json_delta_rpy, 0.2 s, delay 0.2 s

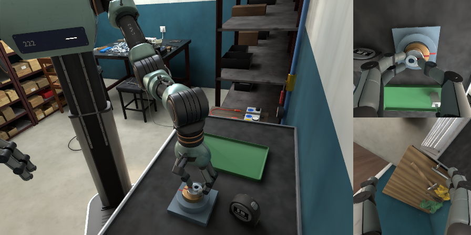R 642 -54 260, 0 0 -100, 0 100 0, 126, tips 0 -75 146, 12 74 147, -12 74 147. L 616 352 80, 0 4 -100, -70 -71 -3, 21, tips 0 19 144, 12 -20 146, -12 -19 146. Base. Camera 1017 240 538, -84 16 -51, 23 97 -8

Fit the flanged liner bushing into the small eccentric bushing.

{"left": {"position": {"x": -3.0, "y": 1.0, "z": 18.9}, "rotation": {"roll": -0.1, "pitch": 0.1, "yaw": -0.5}, "grip": 0.26, "thumb": {"thumb_x": 0.0, "thumb_y": 0.8, "thumb_z": -0.1}, "index": {"index_x": 0.0, "index_y": -1.2, "index_z": -0.5}, "middle": {"middle_x": 0.0, "middle_y": -1.3, "middle_z": -0.5}}}
